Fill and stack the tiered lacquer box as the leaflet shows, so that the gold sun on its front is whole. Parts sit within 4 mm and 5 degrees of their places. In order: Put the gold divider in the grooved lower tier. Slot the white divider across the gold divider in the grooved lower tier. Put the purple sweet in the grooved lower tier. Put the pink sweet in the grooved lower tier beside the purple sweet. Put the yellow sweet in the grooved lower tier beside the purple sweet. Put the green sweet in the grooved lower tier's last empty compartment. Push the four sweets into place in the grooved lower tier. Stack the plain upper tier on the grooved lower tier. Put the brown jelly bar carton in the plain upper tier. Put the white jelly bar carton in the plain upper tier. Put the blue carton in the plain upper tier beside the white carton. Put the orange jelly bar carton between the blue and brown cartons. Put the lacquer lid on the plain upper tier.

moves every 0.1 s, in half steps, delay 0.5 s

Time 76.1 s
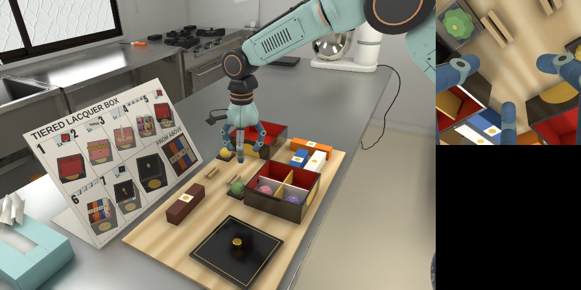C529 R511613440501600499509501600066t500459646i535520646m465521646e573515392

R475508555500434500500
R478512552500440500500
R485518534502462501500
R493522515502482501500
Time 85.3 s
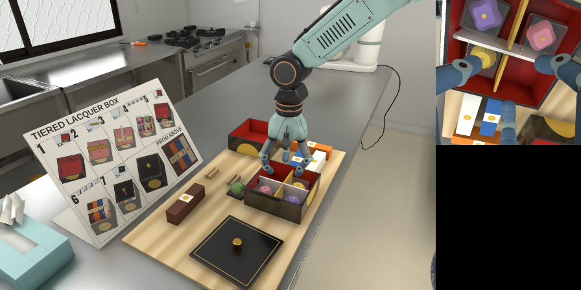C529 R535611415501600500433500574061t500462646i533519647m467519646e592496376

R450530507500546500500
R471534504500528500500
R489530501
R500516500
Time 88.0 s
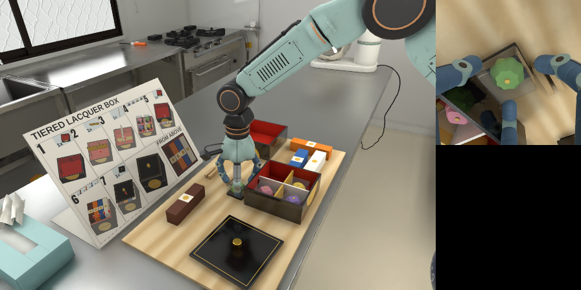C529 R508626419501600500511500599061t500462646i533519647m468520647e570514385

R500498500
R501486498i494498498m507494498
R500470500
R500442500
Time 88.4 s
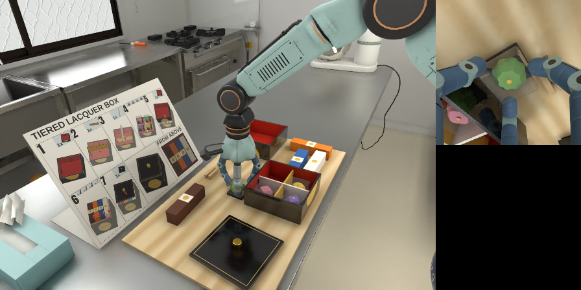C529 R508626419501600500511500599051t500465647i527516647m471519648e570514385

R504420501
R523418504500498500500
R543430508
R572456511498496499500i496497498m507493497
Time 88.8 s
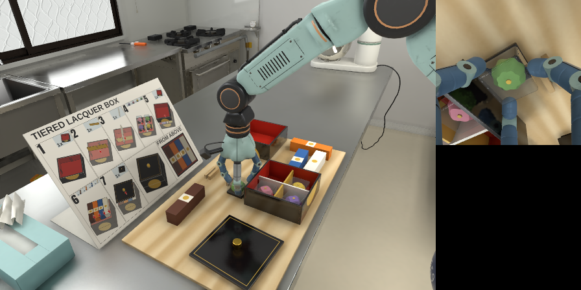C529 R508624419501600500511500599050t500466647i527515646m471518647e570514385

R592482515498494499500
R589500515500494500500
R575510510500494500500
R545518506
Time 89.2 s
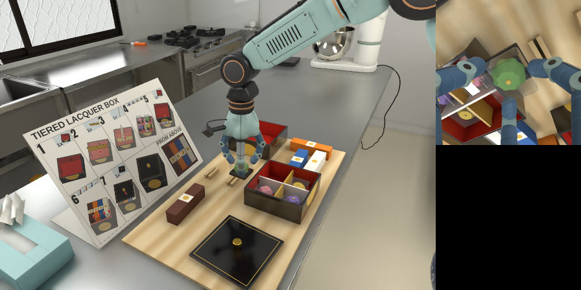C529 R511608420500600500511500599050t500466647i526516646m471518647e577507382

R519522503
R504516501
hold
hold
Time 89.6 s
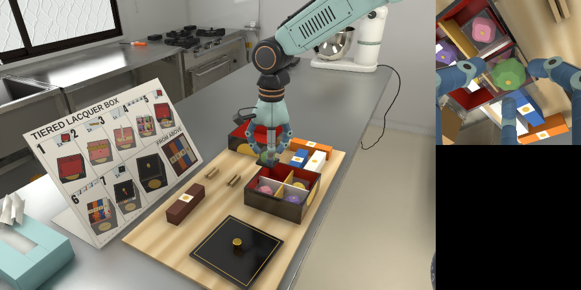C529 R530605422500600500507500600050t500466647i527515646m471518646e589498379

hold
R501512498501502498500
R501524496501504498500
R501534493500504500500t500507498i496498500m506492498
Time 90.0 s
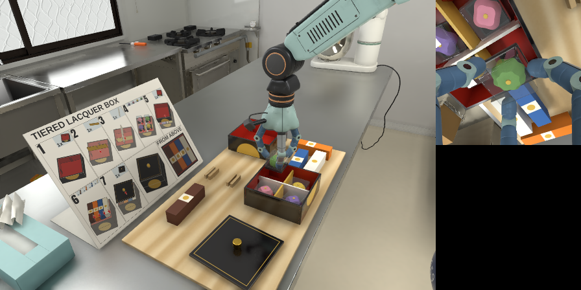C529 R534609423500600499506501600050t500466647i527515646m471518646e590497379

R502540491500506500500
R502536491
R501524493
hold
R500502500
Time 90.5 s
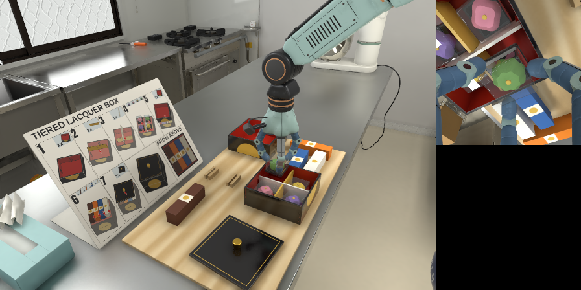C529 R534612422501600500507500600050t500466647i527515646m471518646e589498380

hold
hold
R505502497t500504499i499499499m504497499
R508500494t500501500i500501500m501500500
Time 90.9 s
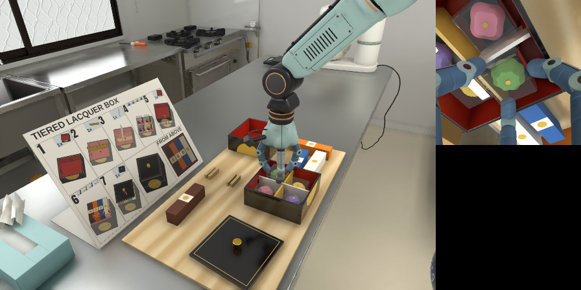C529 R534619421501600500510500600050t500465647i526515646m470517647e587500381

R507494495t500498500i501501500m498501500
R504486498t500495500i502502500m495501500
R503476500i502502500
R500470500t500498500
R500480500i504502500m499500500
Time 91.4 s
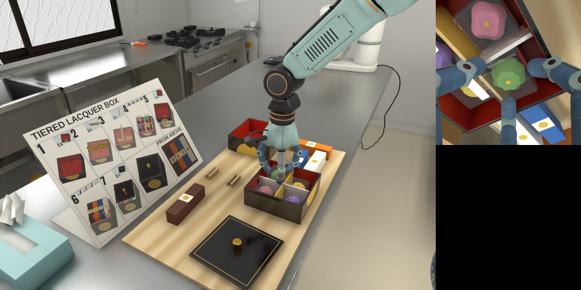C529 R535619420501600500510500600051t500465647i527515646m471518647e587500381

hold
hold
hold
R499490502t500495500i506503500m495503500
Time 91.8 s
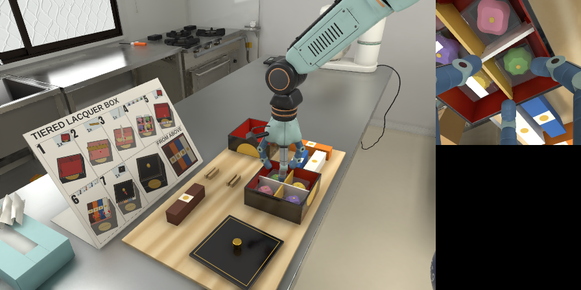C529 R536615420501600500510500600059t500461647i529518647m467519647e589498379

R498484509503500500500t500486500i513507500m488507500
R498486527506496500500
R496494549509492502500
R491498576513488500500
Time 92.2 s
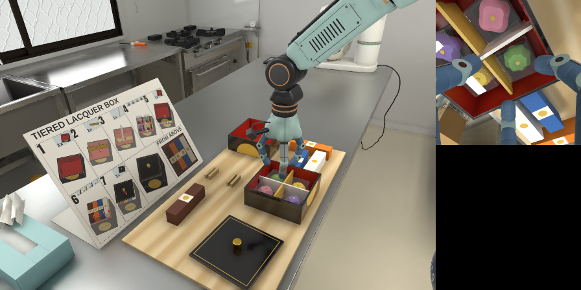C529 R536613420501600500510500600061t500461647i533519647m466519647e590497379

R488498592517484501500
R490498590518484500500
R493498580516486500500
R494498557513490500500
